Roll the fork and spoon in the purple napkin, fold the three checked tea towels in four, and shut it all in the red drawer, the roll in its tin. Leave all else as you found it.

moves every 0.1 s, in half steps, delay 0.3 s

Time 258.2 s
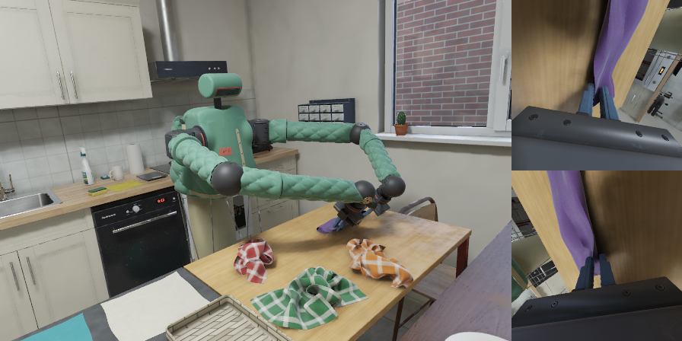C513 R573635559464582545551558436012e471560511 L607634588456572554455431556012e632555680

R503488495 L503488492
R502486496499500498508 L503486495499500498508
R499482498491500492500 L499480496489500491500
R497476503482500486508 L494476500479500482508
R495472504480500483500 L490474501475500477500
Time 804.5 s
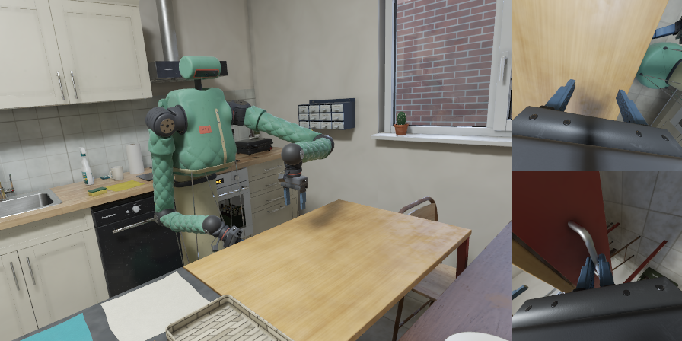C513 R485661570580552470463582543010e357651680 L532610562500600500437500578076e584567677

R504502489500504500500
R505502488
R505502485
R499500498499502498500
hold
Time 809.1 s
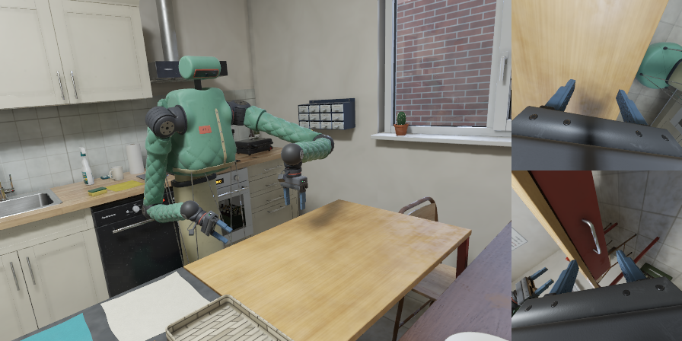C513 R459645579579552469464582545070e337644692 L532610562500600500437500578076e584567677

done
